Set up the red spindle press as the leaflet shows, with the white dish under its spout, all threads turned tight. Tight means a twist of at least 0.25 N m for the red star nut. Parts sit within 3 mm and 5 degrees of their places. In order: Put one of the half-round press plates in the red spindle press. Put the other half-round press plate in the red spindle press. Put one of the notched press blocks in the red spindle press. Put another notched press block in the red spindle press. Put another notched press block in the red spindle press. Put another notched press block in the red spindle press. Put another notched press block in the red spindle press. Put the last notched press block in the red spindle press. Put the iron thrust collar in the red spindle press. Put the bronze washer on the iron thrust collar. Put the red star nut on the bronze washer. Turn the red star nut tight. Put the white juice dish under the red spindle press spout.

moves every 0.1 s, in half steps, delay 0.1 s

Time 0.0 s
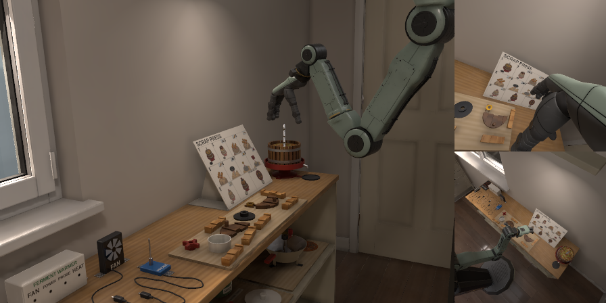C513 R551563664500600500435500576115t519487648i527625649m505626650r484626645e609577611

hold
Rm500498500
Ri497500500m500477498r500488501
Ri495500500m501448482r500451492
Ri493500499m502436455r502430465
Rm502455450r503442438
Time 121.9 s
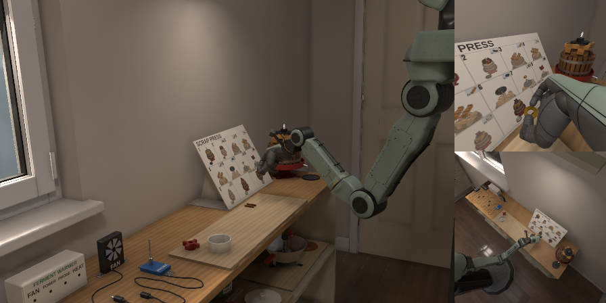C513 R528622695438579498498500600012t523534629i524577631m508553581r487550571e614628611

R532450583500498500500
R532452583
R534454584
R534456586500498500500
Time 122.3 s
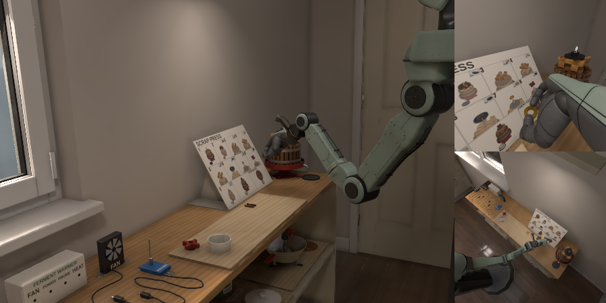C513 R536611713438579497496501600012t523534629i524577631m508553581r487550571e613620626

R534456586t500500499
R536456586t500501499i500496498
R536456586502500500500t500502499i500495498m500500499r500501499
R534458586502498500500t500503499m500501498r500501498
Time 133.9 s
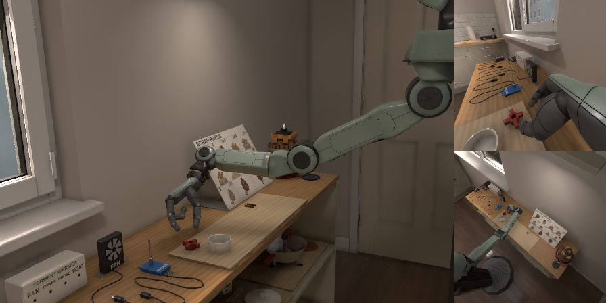C513 R463634584520579442405500468023t519526648i520586650m508552590r487548580e560587604

R515524460
R516528458500502500500
R511530468
R506528481t500502500i500499500
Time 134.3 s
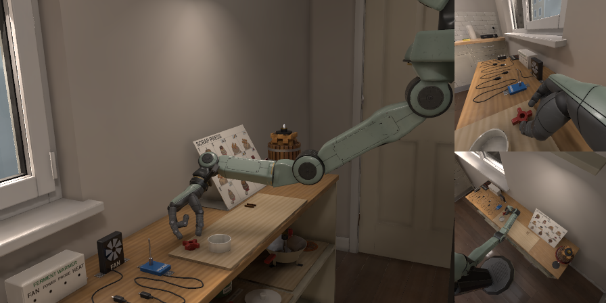C513 R465639576520579442405500468023t519526648i520586650m508552590r487548580e564596599

R504522493t500505500i500496500
R503516497
R500508498t500504500i500496500
Rt500503500i501496500
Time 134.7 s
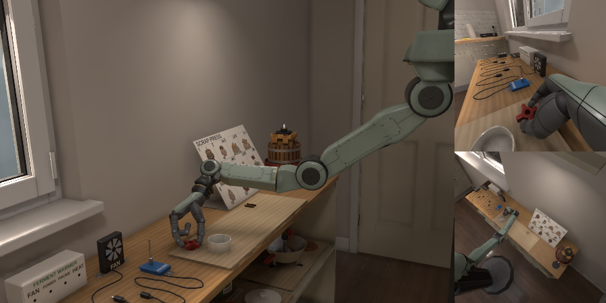C513 R466644574520579442405500468018t520530648i520583650m508552590r487548580e566598598

Rt500503500i501496500
Rt500504500i501496500
Rt500504500i500496500
Rt500499500i499500500
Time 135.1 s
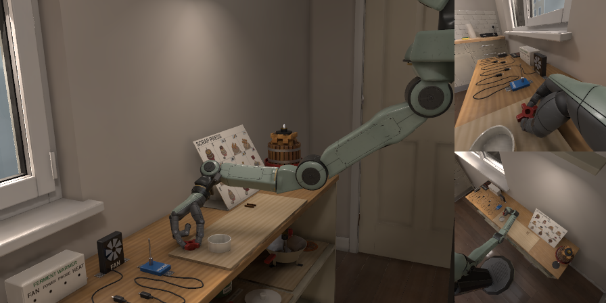C513 R466644574520579442405500468013t520534649i521579650m508552590r487548580e566598598

Rt500506498i500494498m500500498r500500498
Rt501513496i502487496m500499496r500500496
Rt502518495i503484495
Rt502516496m500500496r500500496
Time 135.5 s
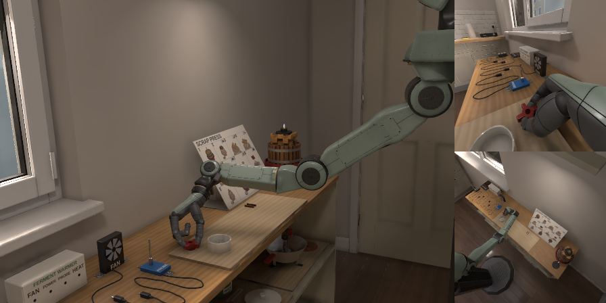C513 R466644574520579442405500468010t519535648i521577649m508552587r487548577e566598598

R502496502i502484496m500500496r500500497
R507484514m500500496r500500497
R514470528m500500496r500501497
R525458553500502502500
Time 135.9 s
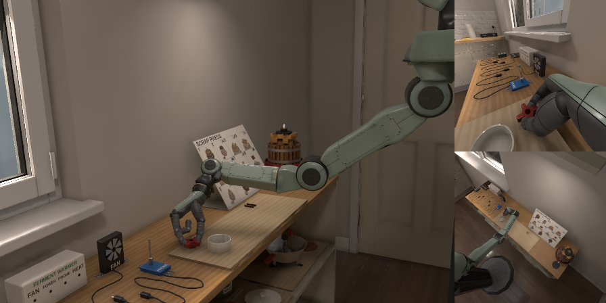C513 R467642575520579442405500468010t520535648i521577650m508552582r487548573e566599598

R536454576500506500500m500500496r500501497
R544456588498510500500
R545460592498514500500m500501497r500501497
R546464595500520498500
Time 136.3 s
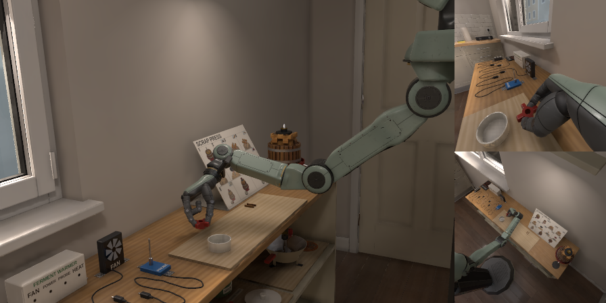C513 R475633592515579440403499475010t520535648i521577650m508552578r487550570e572604605

R546464595500526498500
R548466595498526500500m500501499r500501498
R548466595498526500500
R548468595500526498500
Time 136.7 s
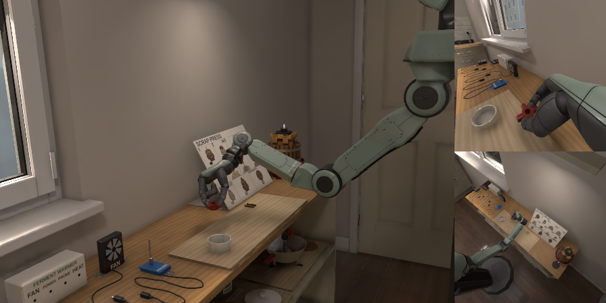C513 R485625613503579439400499494011t520535648i521577650m508553576r486551568e582610612

R546468595500528498500
R546470595500528500500
R548470595500526500500
R548470595500526500500
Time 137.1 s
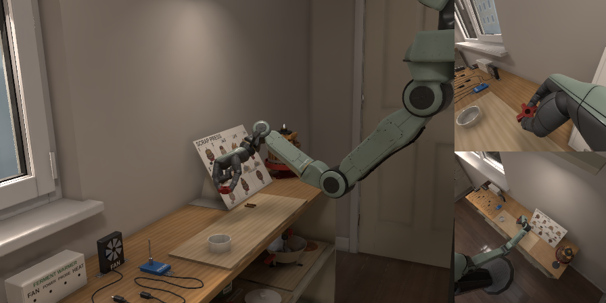C513 R495618634490579440401499516011t520535648i521577650m508554576r486551567e591613618

R546470595500526500500
R548470595498528498500
R549470593500528498500
R549472593500526500500
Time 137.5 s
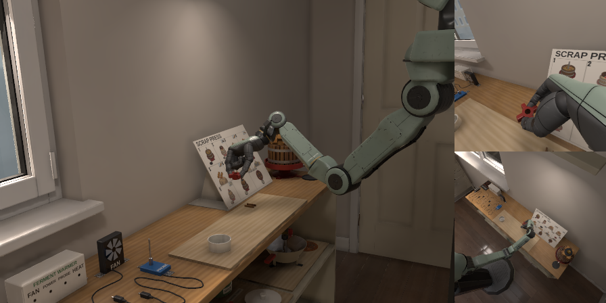C513 R506611656477579443407500536011t520535648i521577650m508554576r486551567e597613626

R547472593500526500500
R546472595500528500500
R547472593500528500500
R547472593500528498500
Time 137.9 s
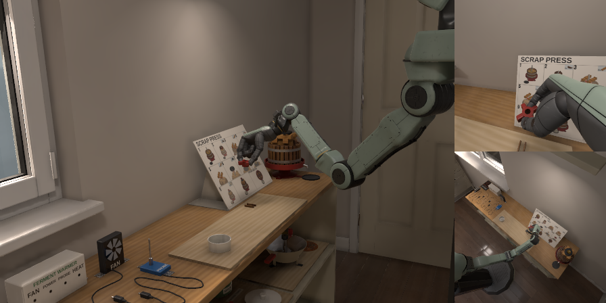C513 R516605677466578448417500555011t520535648i521577650m508554576r486551567e603611633

R547474593502528498500
R547476593502528500500
R547472593500526500500
R549472593500528500500
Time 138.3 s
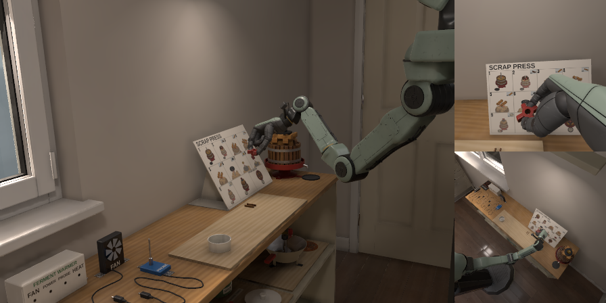C513 R526599698456579457430500572011t520535648i521577650m508554576r486551567e608607641

R547474593502528500500
R547476593502528498500
R547474593500528498500
R547474593500528500500
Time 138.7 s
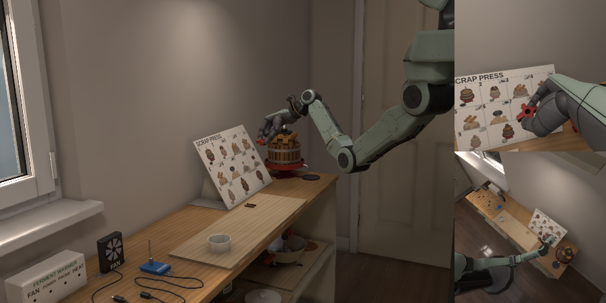C513 R536594720448579467447500585011t520535648i521577650m508554576r486551567e613601649

R547474593502528500500
R547474593502528500500
R545476590502528500500
R545476590502530498500
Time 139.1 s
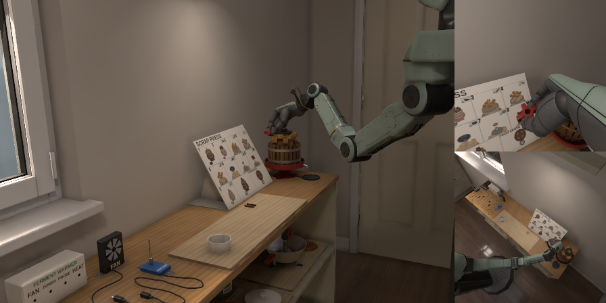C513 R547588741442579479466500594011t520535648i521577650m508554576r486551567e617593657

R545476592500528498500
R545476592502524500500
R545478592502522500500
R542480587502516500500
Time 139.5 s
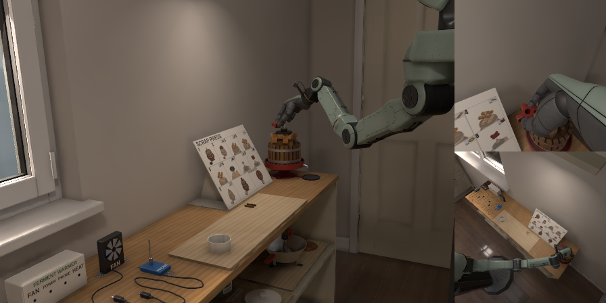C513 R557583762439579490484500599011t520535648i521577650m508554576r486551567e620582664

R536482576502510500500
R528490556
R518496537
R508498518502502498500
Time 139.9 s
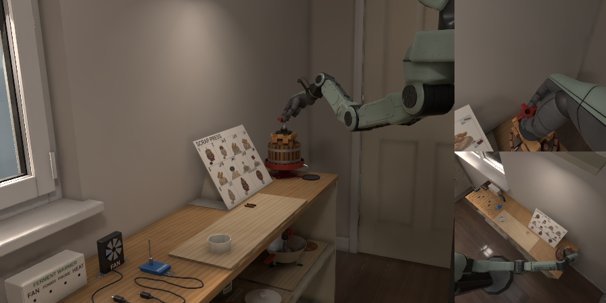C513 R565581778438578494490501600011t520535648i521577650m508554576r486551567e624567671

hold
hold
hold
hold
